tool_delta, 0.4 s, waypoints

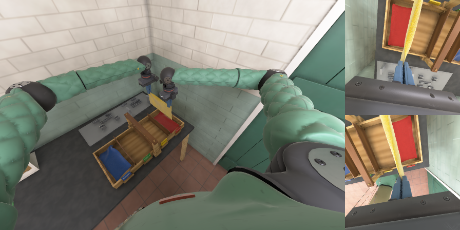R -20 524 549, 0 100 0, 70 0 72, 3. L -171 524 693, 0 100 0, -69 0 -72, 3. Base. Head -20 48. Camera 864, 0 75 66, 100 0 0

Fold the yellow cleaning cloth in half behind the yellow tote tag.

R498503501500500500502 L502497500500500500502
